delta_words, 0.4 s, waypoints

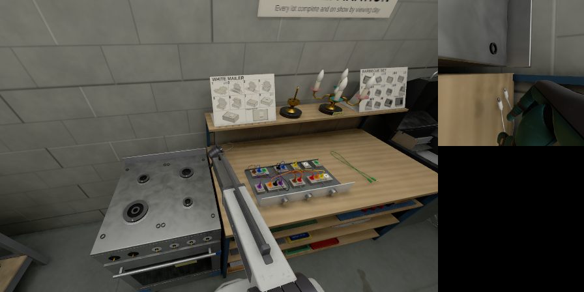R 11 763 876, 55 72 43, -63 1 78, 7, tips 15 29 122, 15 66 123, 6 36 87, -8 31 79, -18 32 70. Base. Camera 825, 0 61 79, 100 0 0

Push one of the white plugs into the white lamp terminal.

R left 17 down 4 away 62 open 1t500501500i500500500m500500499r500500499l500500500 B500500500
